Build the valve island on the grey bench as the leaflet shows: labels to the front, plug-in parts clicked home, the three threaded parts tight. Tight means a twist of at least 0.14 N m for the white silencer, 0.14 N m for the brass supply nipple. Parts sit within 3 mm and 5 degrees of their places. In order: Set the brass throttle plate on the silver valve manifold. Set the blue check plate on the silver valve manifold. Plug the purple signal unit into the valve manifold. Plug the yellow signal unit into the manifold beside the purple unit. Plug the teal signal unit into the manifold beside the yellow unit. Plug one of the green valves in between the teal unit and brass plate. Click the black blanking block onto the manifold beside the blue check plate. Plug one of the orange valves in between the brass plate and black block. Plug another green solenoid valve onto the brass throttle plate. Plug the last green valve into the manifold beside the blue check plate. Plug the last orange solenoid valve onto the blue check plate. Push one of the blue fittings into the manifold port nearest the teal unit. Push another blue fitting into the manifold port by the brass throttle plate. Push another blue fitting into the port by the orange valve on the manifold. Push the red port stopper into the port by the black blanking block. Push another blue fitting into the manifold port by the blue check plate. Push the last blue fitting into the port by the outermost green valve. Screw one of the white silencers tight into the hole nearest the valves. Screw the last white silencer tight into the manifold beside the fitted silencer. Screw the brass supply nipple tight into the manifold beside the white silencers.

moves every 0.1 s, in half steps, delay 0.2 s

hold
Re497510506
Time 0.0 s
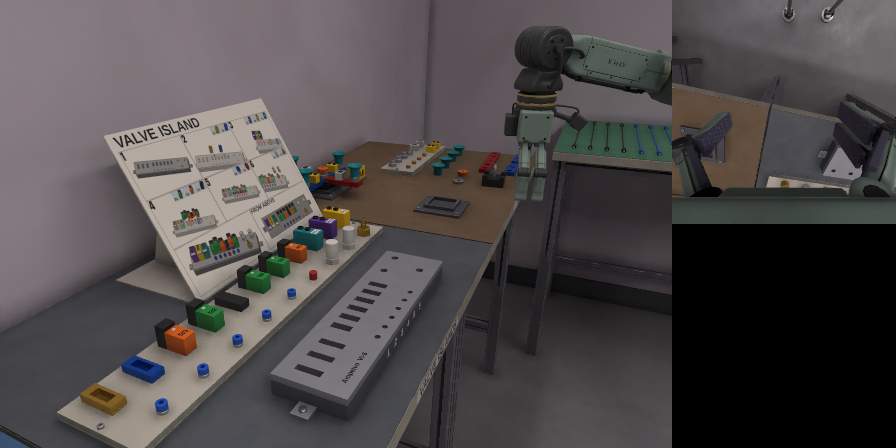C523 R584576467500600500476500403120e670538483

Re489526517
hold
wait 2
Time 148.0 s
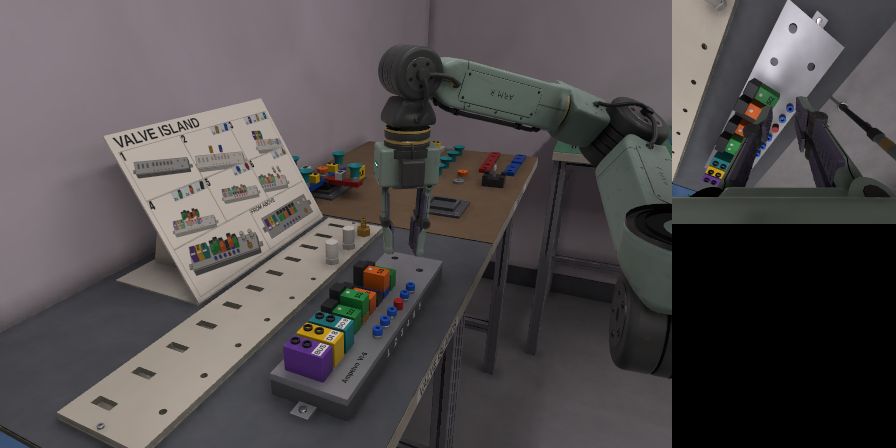C523 R520577424500600500595500531037e603548440

R435510577503392501500
R437516576503394501500e444504506
R442522569502394499500e466460492
R450524562503396501500e474458489
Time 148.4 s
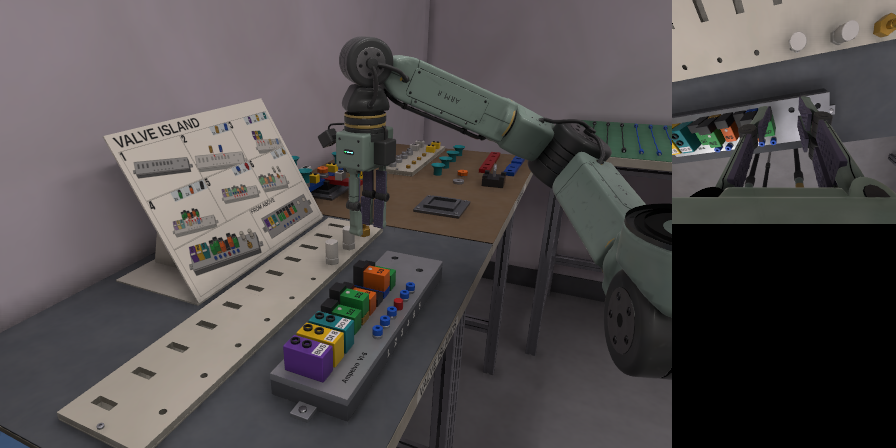C523 R508578439500600499551501586037e591555444

R458526553502390504500e477472492
R466528542501388502500e481482494
R478526526503406501500e486488496
R491522512504434503500e498502501
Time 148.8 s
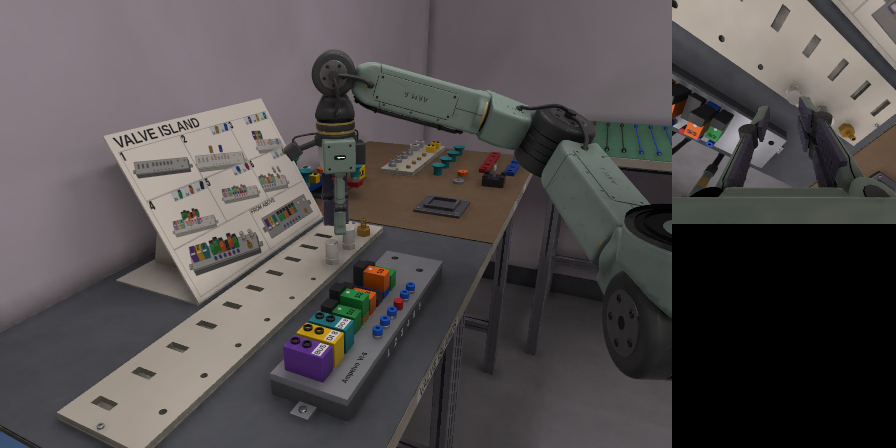C523 R497583451501600499474501597037e584548442

R498514505501464502500
R499506503501486502500
hold
R499500498500500500500
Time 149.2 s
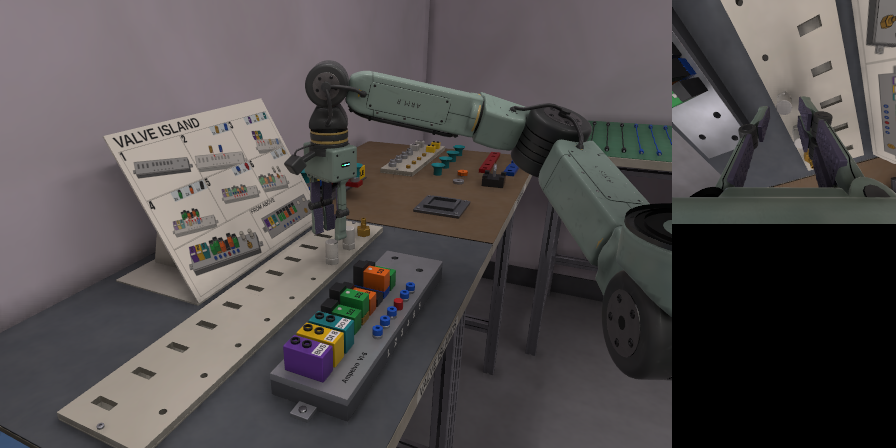C523 R495587454500600500436500577037e582548442

hold
R500512500
R500528500500500500497
R500536500
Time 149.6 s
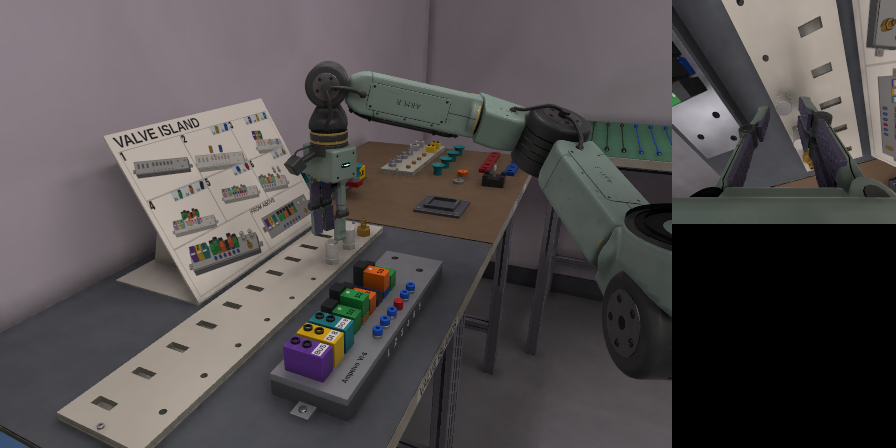C523 R495588453500600500436500577037e582548442

R500534500500500500496
R500526500
R502516499
hold
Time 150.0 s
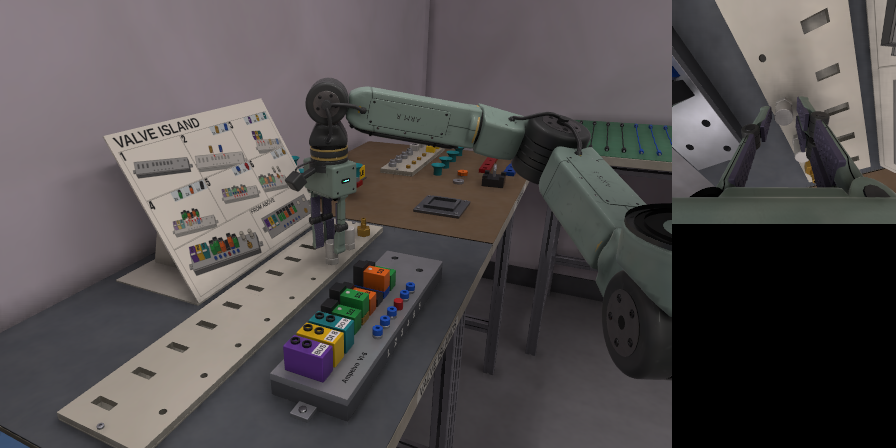C523 R495595453500600500436500577032e583551443

hold
R498500501500500500480
hold
R500500500
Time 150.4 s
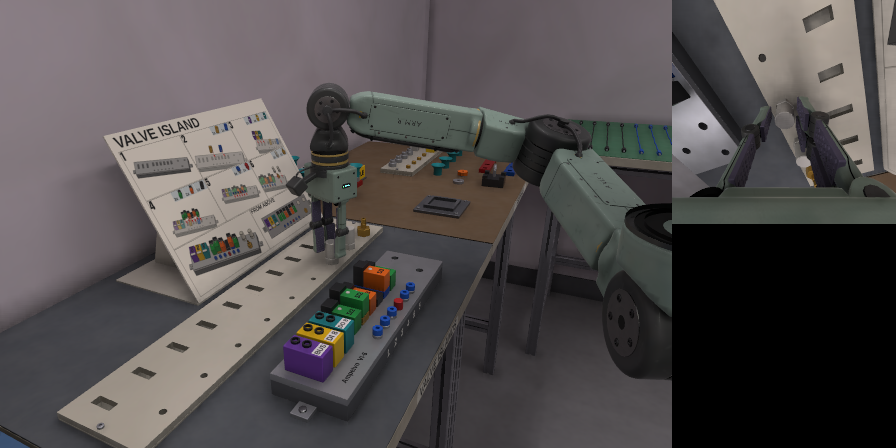C523 R495596453500600500436500577029e583552443

hold
hold
hold
hold
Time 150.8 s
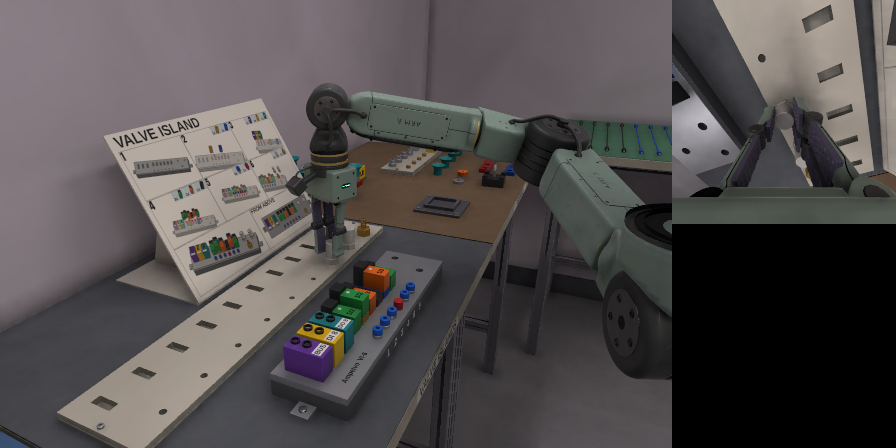C523 R495596453500600500436500577021e583552443

hold
R500482500
R502466499500494500500
R510460492500462500500
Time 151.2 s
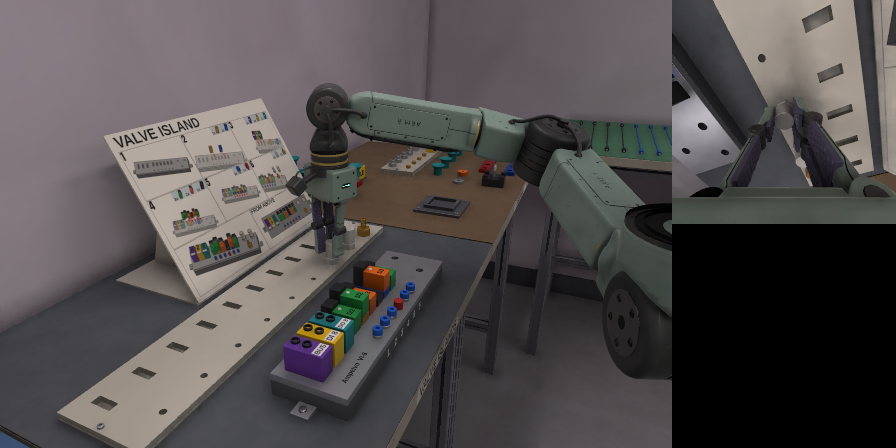C523 R495596453500600500436500577021e583552443

R520464482500426500500e517478493
R536470471500406500500e536474491
R550472459500398500500e545490496
R557482455499398498500e552494494
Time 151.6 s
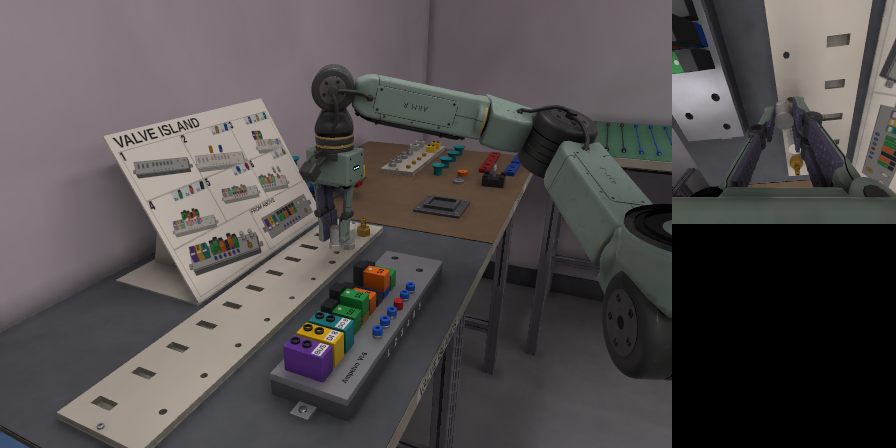C523 R499587451500600500412500547021e585548442

R557492455499396498500e555496492
R550498459499394498500e553490489
R543502462499394498500e541496491
R535510472499394498500e533500493
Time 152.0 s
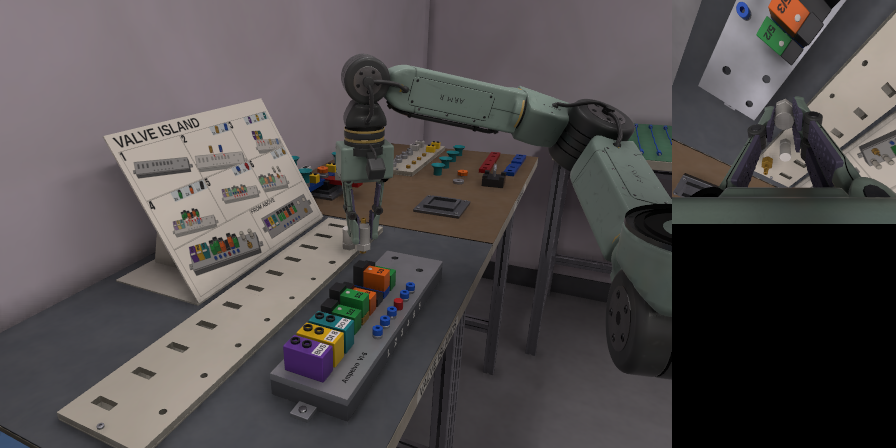C523 R512584440499600501408500462021e600546440

R523516480499400498500e523506496
R512516489499424498500e508514502
R505514497499450498500e501520506
R502508499500474500500
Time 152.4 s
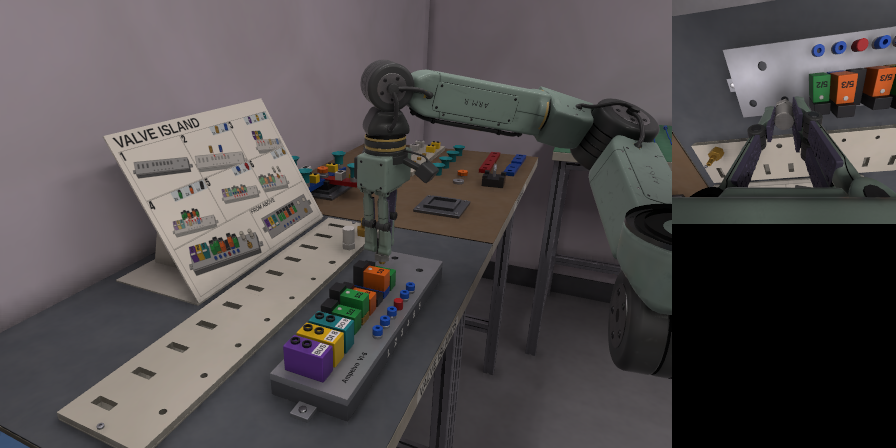C523 R517586436500600501450500413021e605546439

hold
R500500500500500500500
hold
hold
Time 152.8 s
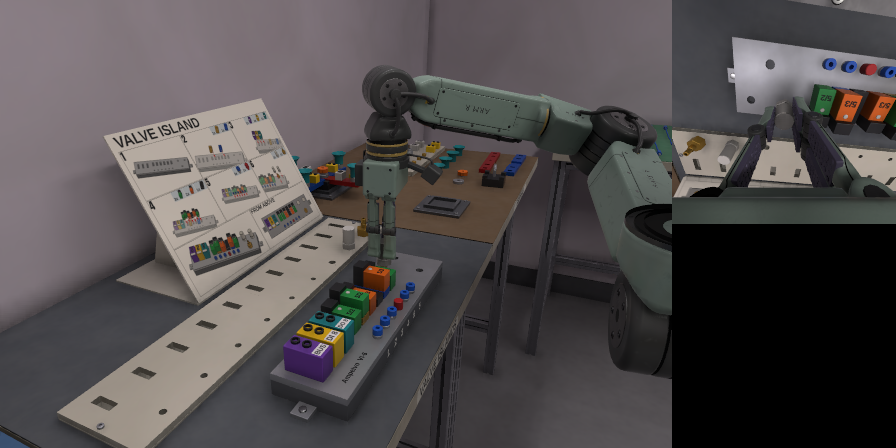C523 R518588435500600500465500406021e605549440

hold
R500502500
R500508500
R502510499
R502508499
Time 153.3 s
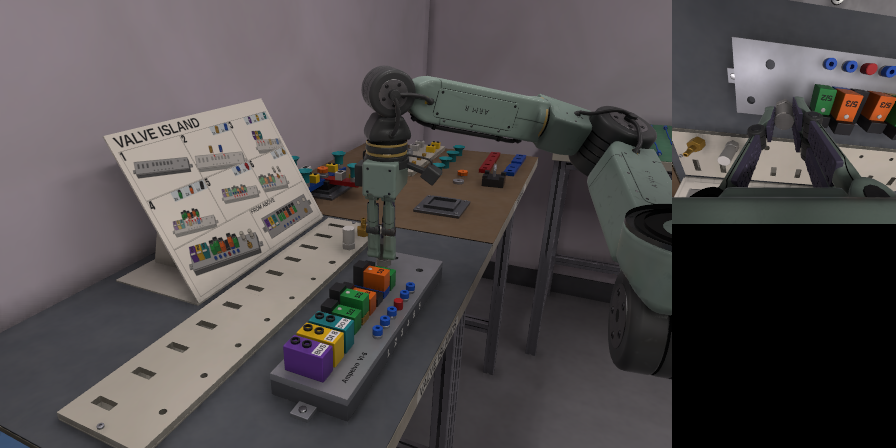C523 R517588436500600500465500406021e605549440

R500508500
R500508500
hold
hold
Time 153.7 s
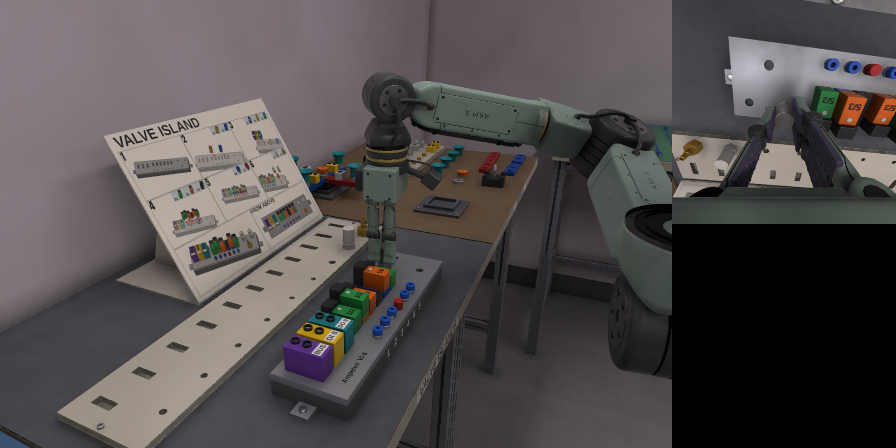C523 R518590435500600500465500406021e605550440

R500504500500546500500
R500504500500592500500
R500504500500606500500
R501504502500610500500e506454481
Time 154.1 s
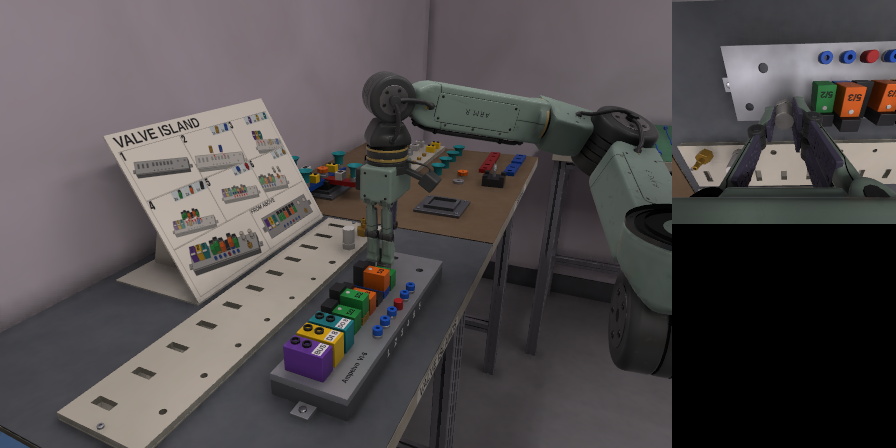C523 R518590435500600500437500423021e606547439

R501504502500612500500
R501504502500610500500e501484493
R501504502500610500500e501496497
R501504502500610500500e500502500
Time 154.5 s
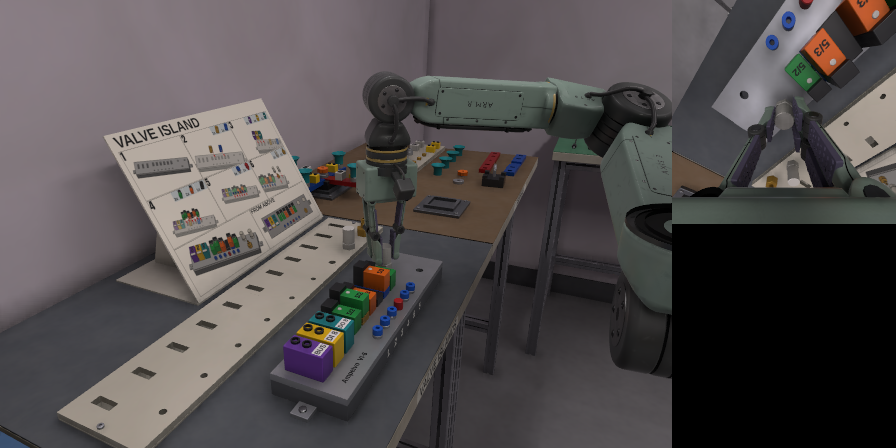C523 R518590435500600500401500484021e607540436

R501504502500610500500e502498499
R501504502500612500500e501502502
R501504502500612500500e500510504
R501504502500610500500e501504502
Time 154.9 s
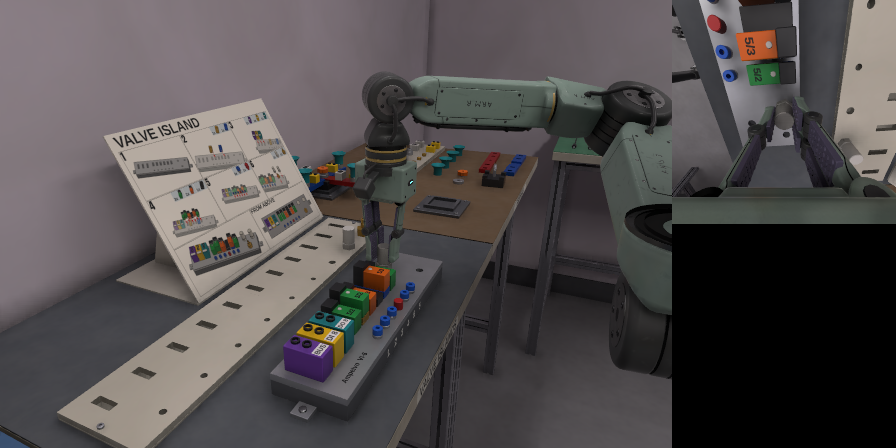C523 R517590435500600500421500561021e607539436

R501504502500612500500e502500499
R503504501500612500500e504498498
R503504501500608500500e502502499
R503504501500610500500e502500499
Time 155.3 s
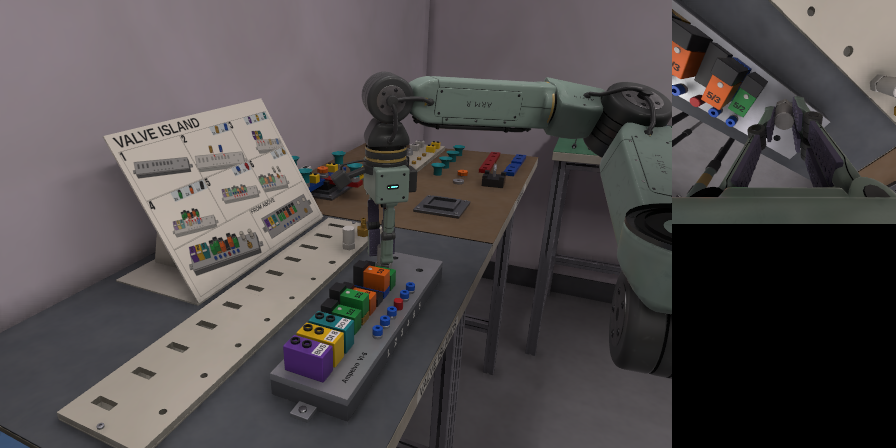C523 R517590435500600500492500600021e607540436

R503504501500608500500e497508504
R503504501500608500500e502498499
R503504501500612500500e503504501
R503504501500610500500e503496496
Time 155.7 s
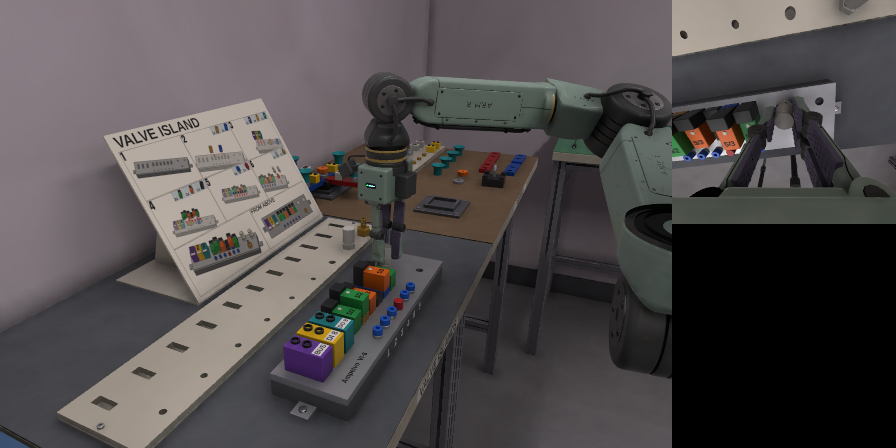C523 R517590435500600500574500567021e607540436

R503504501500608500500e500502500
R503504501500612500500e501504502
R502502499500610500500e504506503
R502502499500612500500e502498499
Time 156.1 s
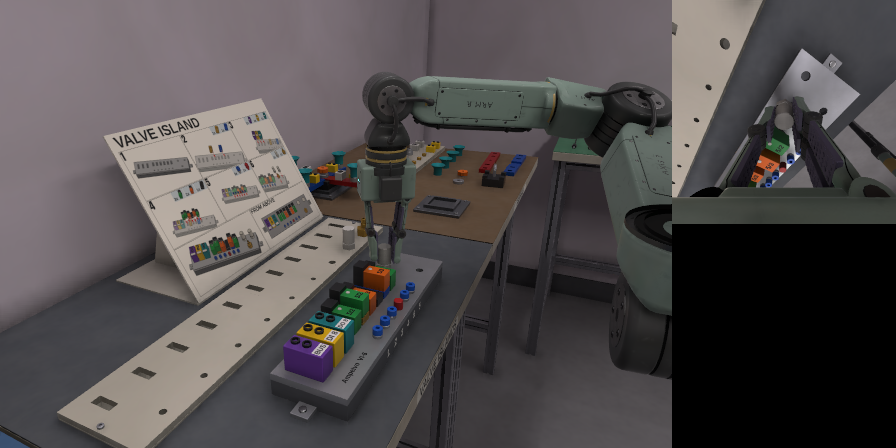C523 R517590435500600500600500491021e607540436

R502502499500610500500e502500499
R502502499500602500500
R502502499500564500500
Re502496499
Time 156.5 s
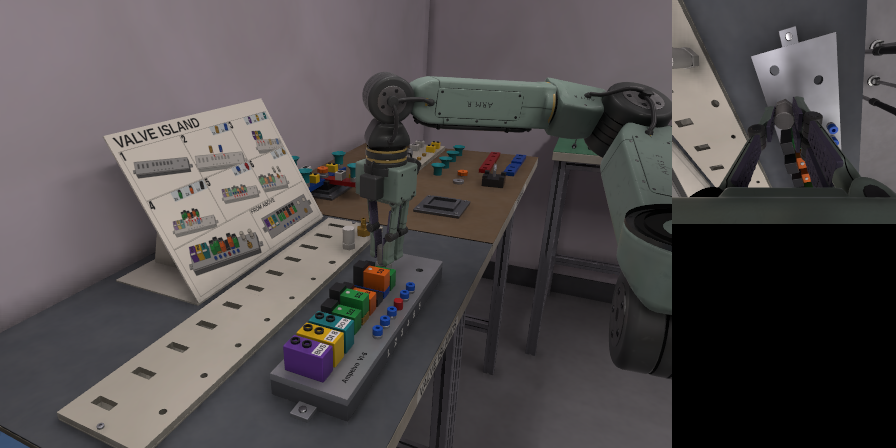C523 R518590435500600500562500422021e608539435

hold
hold
R500502500500500500510
hold
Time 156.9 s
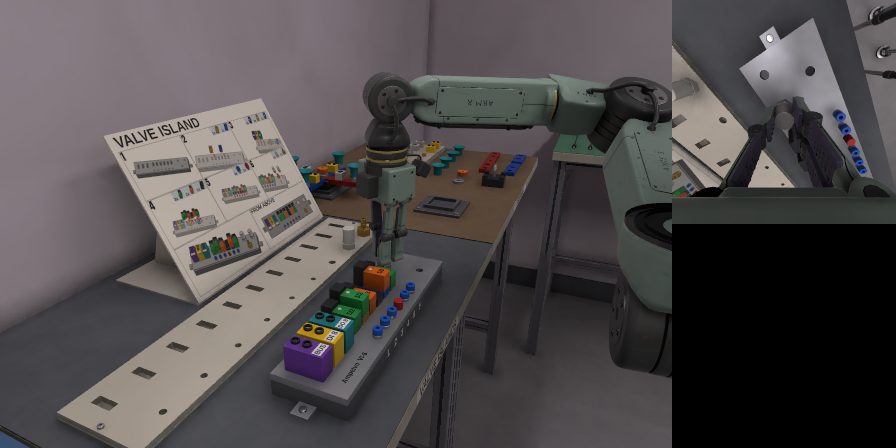C523 R518590435500600500554500416021e608538435

hold
hold
R500500500500492500500
R500498500500454500500
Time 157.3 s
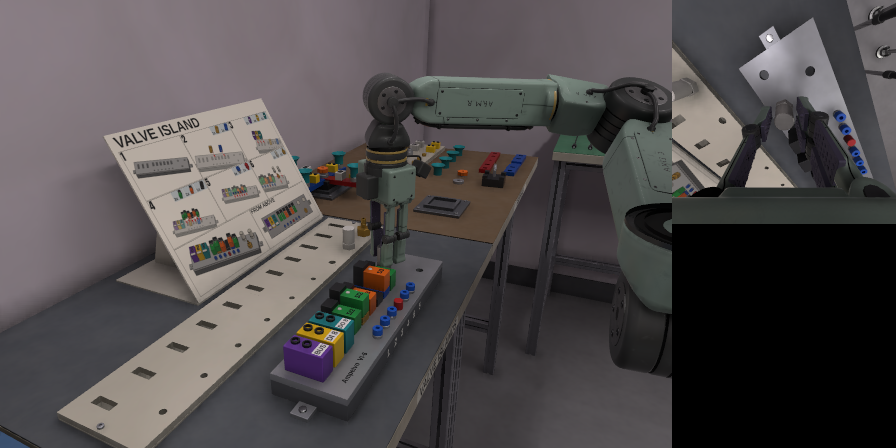C523 R518590435500600500554500416031e608538435

R500498500500414500500
R500500500500396500500
R500500500500390500500
R500500500500390500500
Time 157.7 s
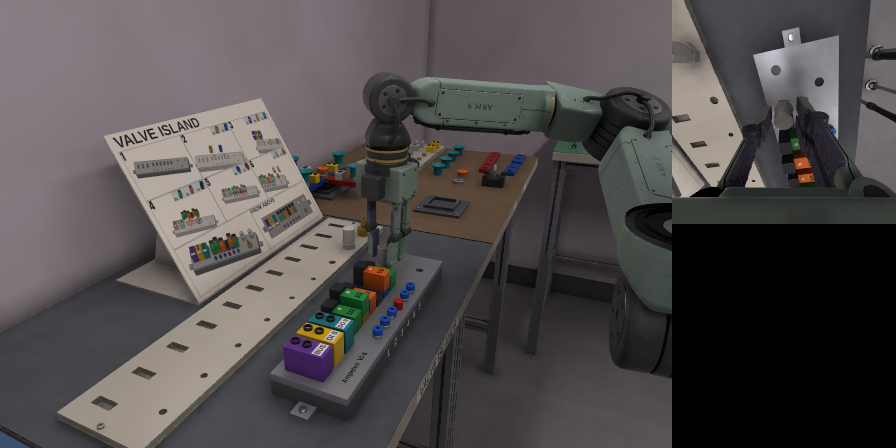C523 R518590435500600500584500446031e607542437

R500500500500394500500e496514505
R500500500500394500500e498502501
R500500500502392499500e499494498
R500500500502390499500e497496499
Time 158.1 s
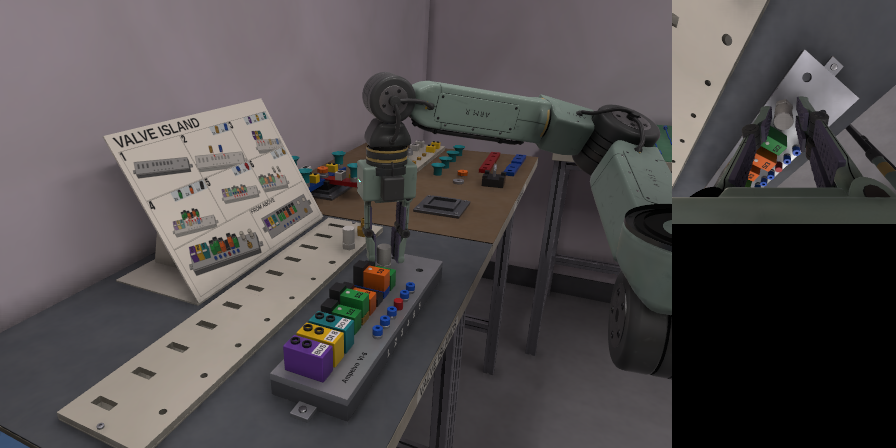C523 R518590436500600499593500536031e606548439

R500500500500390500500e499496498
R500500500500392500500
R500500500500392500500e500500500
R499500498500390500500e500500500
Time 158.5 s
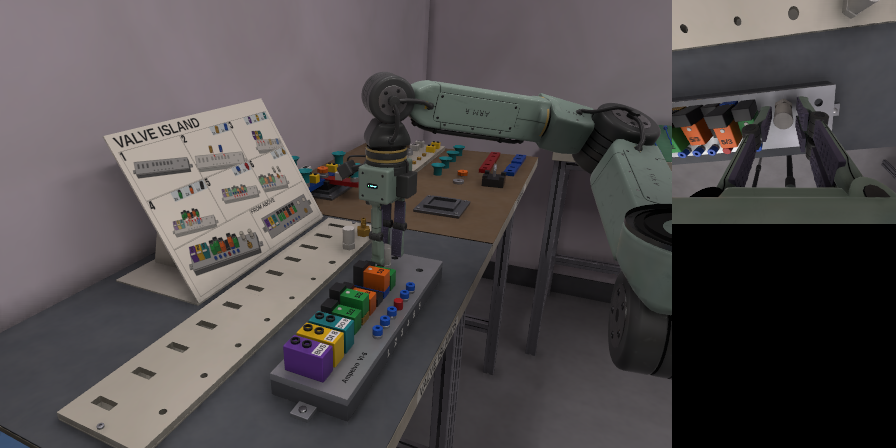C523 R518590436500600500547500588031e606548439

R502500499500390500500e501492497
R500500500499392498500e500500500
R500500500500390500500e501494497
R500500500500392500500e498502501
